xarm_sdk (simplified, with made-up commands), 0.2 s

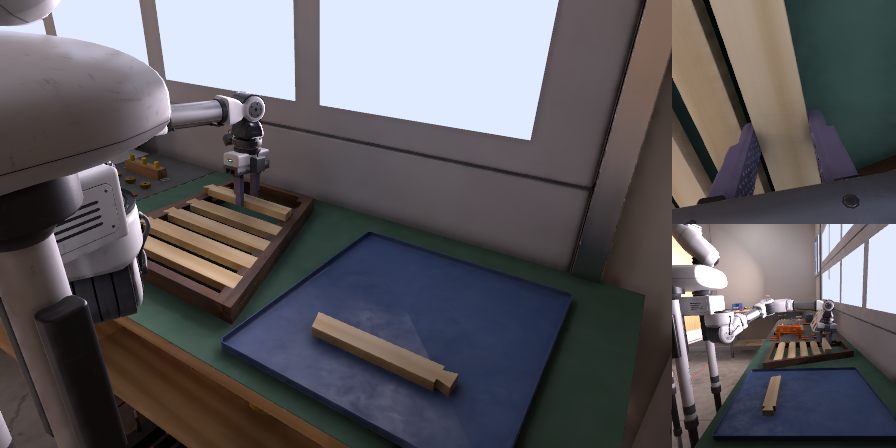R 777 220 55, -10 1 -100, 99 -5 -10, 39. Base. Camera -41 -530 525, 77 46 -44, 52 -85 2
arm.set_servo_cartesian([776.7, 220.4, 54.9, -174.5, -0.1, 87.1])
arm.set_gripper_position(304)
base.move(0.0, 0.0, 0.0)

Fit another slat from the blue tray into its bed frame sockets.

arm.set_servo_cartesian([776.7, 220.4, 49.9, -174.4, -0.1, 87.1])
arm.set_gripper_position(211)
